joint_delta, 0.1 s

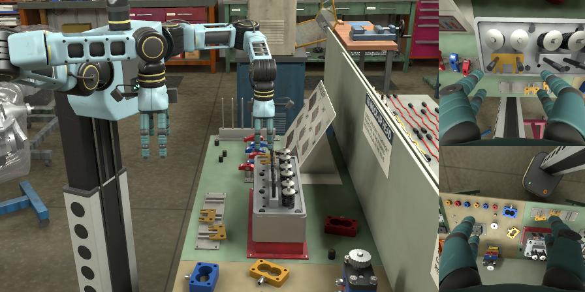R joints 1 111 16 133 -63 87 109, 330 -290 399, 0 0 -100, -44 90 0, 112, tips 19 -66 131, 19 66 131, -19 66 131, -19 -66 131. L joints 88 53 -99 116 -96 81 -6, 422 181 234, 1 0 -100, 35 -94 0, 90, tips 19 53 131, 19 -53 131, -19 -53 131, -19 53 132. Torso joints 846. Base. Camera 896 -1171 831, -39 83 -40, 91 41 -2

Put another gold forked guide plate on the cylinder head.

R499500500499500500499500t500500500i500500500m500500500r500500500 L482420474534464480640499t500500500i500500500m500499500r500500500 B500500500
